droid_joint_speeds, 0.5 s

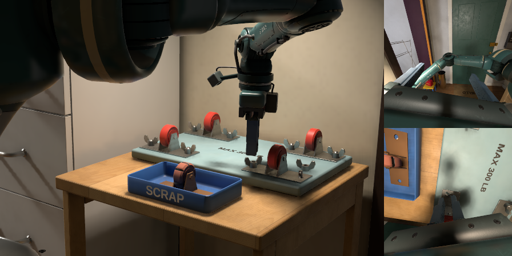R joints 92 37 -113 66 -79 71 -66, 571 -290 70, 0 1 -100, 100 5 0, 17. L joints 64 8 -30 97 -71 70 -44, 400 -85 470, -26 -96 -7, -93 27 -26, 110. Torso joints 449. Base. Camera -588 -463 398, 94 24 -24, 25 -97 1

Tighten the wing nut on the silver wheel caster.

[-0.14, -0.06, 0.08, -0.16, -0.05, -0.03, -1.20, 0.78, 0.00, 0.00, 0.00, 0.00, 0.00, 0.00, 0.00, 0.00, 0.000, 0.000, 0.000, 0.000]
